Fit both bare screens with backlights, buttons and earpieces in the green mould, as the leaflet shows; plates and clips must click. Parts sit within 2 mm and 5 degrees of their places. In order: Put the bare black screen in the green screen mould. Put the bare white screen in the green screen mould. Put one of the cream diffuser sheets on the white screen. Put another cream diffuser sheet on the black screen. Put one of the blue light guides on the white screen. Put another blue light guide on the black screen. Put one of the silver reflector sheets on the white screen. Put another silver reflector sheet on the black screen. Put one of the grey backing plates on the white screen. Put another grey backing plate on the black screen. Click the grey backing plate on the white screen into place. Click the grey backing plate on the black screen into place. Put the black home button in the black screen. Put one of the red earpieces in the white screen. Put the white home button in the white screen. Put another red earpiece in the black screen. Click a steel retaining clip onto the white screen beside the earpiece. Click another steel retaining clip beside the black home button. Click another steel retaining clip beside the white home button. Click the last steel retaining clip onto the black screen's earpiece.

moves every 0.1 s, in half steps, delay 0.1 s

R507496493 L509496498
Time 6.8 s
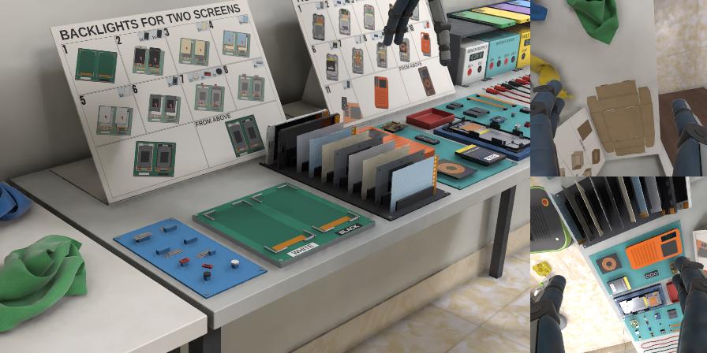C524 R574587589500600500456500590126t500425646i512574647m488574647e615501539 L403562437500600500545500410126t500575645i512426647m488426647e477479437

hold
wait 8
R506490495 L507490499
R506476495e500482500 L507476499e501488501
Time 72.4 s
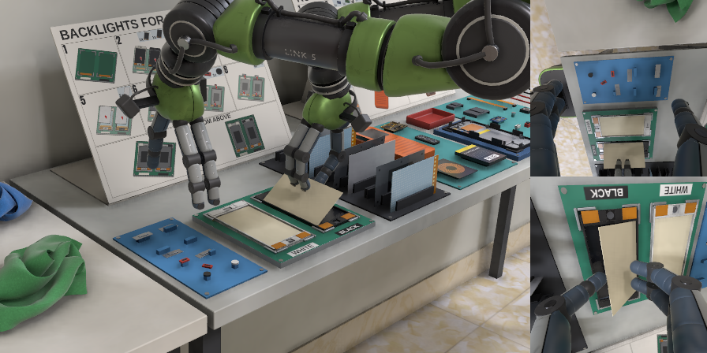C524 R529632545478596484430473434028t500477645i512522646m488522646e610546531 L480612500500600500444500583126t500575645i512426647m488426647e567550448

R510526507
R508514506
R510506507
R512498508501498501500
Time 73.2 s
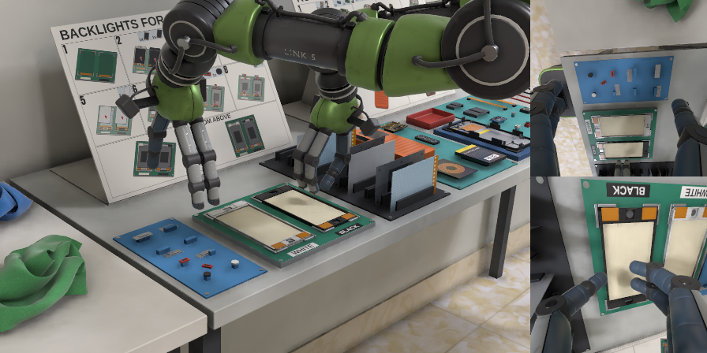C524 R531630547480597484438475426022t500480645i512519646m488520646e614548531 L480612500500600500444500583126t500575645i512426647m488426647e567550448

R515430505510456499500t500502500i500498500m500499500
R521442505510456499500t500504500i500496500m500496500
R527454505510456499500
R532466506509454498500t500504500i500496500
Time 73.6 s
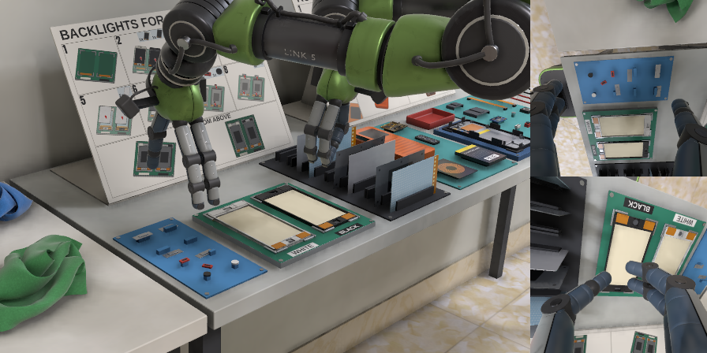C524 R534619548485598485459480411014t500485645i512515646m488516646e620549530 L480612500500600500444500583126t500575645i512426647m488426647e567550448

R538476506509454498500t500501500i500499500m500500501
R542484507509454498500t500504498i500497499m500497499
R548492508510456499500t500501500i500499500m500498500
R551498508508456500500t500502499i500498499m500498499
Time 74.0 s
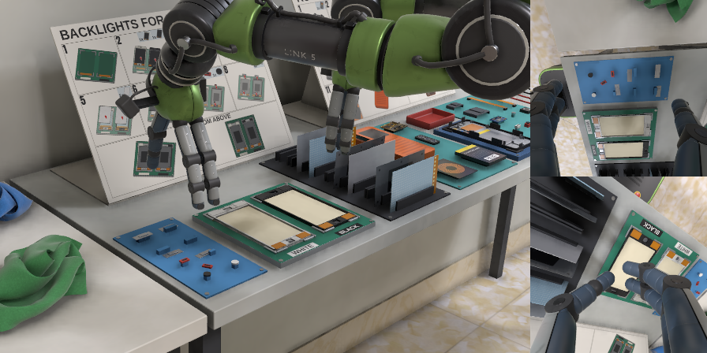C524 R541616549491599486484485402008t500488644i512512646m488513646e629550529 L480612500500600500444500583126t500575645i512426647m488426647e567550448

R552502509508456500500t500505499i500496499m500496499
R552504509510456499500t500509496i500493497m500493497
R553506508510456499500i500494498m500494498
R553508508510456499500t500494503i500504502m500503502
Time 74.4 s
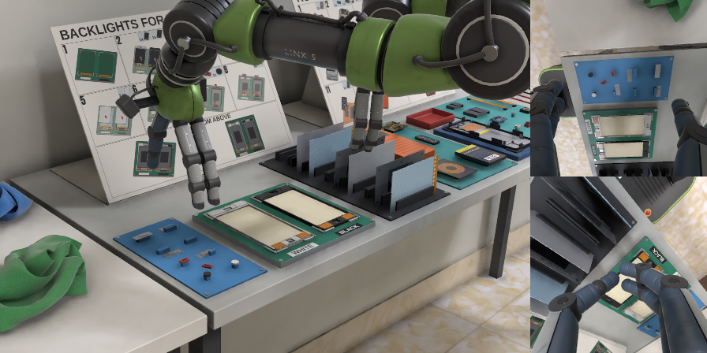C524 R550617551494599490510490401000t500495641i512507644m488508644e640551527 L480612500500600500444500583126t500575645i512426647m488426647e567550448

R556508508509454498500m500505503
R553508508509454498500t500493503i500505502
R555508506507456499500
R553508508508456500500t500499500
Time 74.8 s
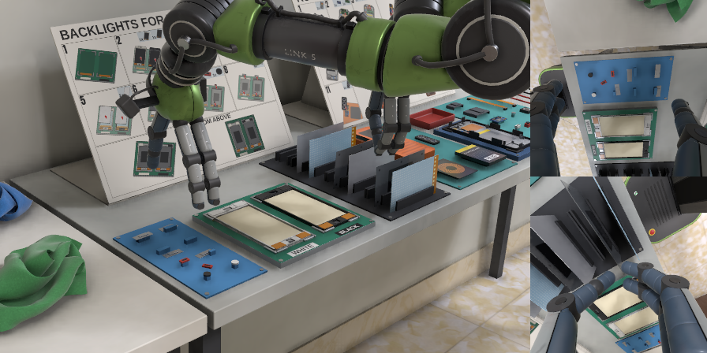C524 R559618552498600494536495407008t500487645i512512646m488512647e650550525 L480612500500600500444500583126t500575645i512426647m488426647e567550448

R556508508508456500500
R555508509510456499500
R553508508510458499500
R546508506508460500500
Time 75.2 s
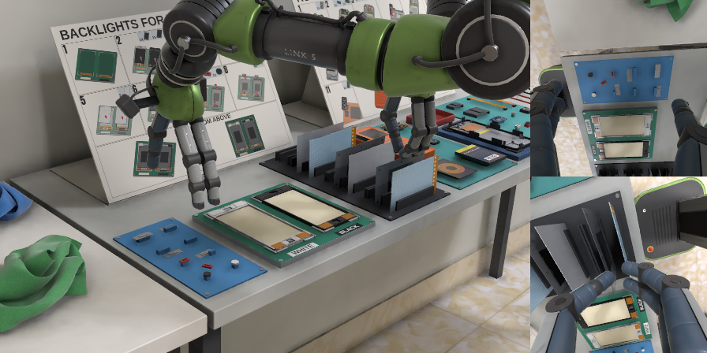C524 R568620554500600498559499419009t500487645i512512647m488512647e661548522 L480612500500600500444500583126t500575645i512426647m488426647e567550448

R532504503506474500500
R517502501503486500500
hold
hold
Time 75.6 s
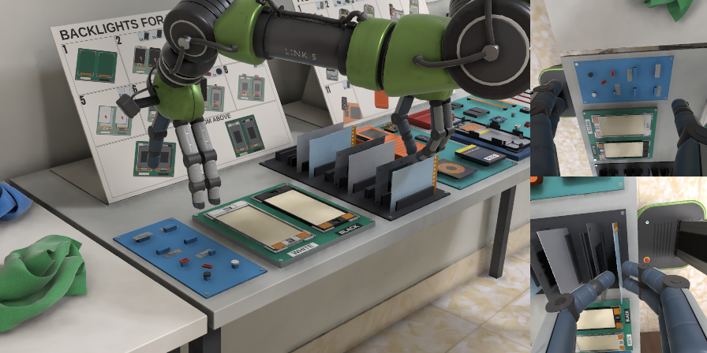C524 R572620555500600501568501427009t500487645i512512647m488512647e666547520 L480612500500600500444500583126t500575645i512426647m488426647e567550448

hold
hold
hold
R501512499
R500524497499500501500
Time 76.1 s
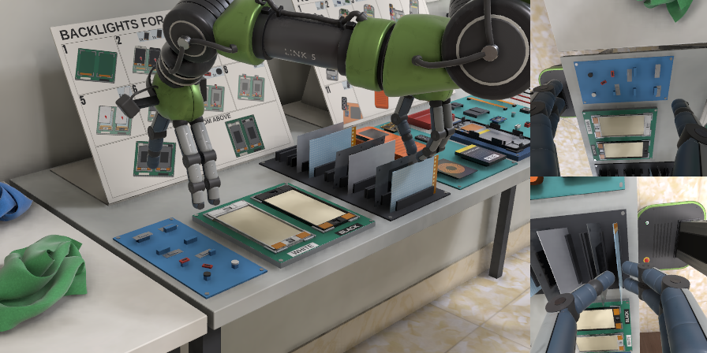C524 R572620555500600501568501427009t500487645i512512647m488512647e666547520 L480612500500600500444500583126t500575645i512426647m488426647e567550448

R499530499
R499528499
hold
R501508499
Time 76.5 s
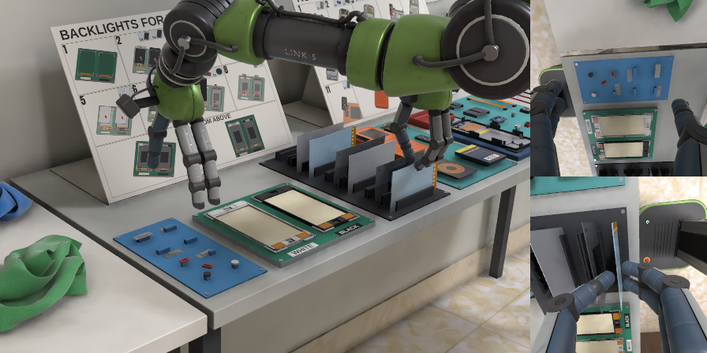C524 R571625555500600500568500427009t500487645i512512647m488512647e664547521 L480612500500600500444500583126t500575645i512426647m488426647e567550448

R501502499500500500500
Rt500504500i500496500m500495500
Rt500505500i500495500
Rt500505500i500495500m500494500
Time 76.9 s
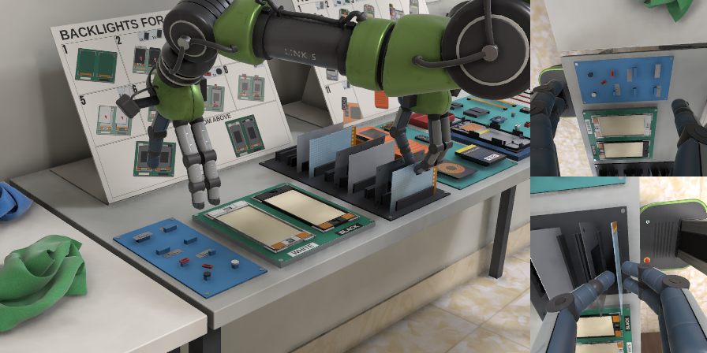C524 R571626554500600500568500427005t500488645i512511647m488510647e664547521 L480612500500600500444500583126t500575645i512426647m488426647e567550448

Rt500505500i500495500m500495500
R501494499t500502499i500498499m500498499
R501470499t500506497i500496498m500495497
R501440499t500509495i500493497m500492496
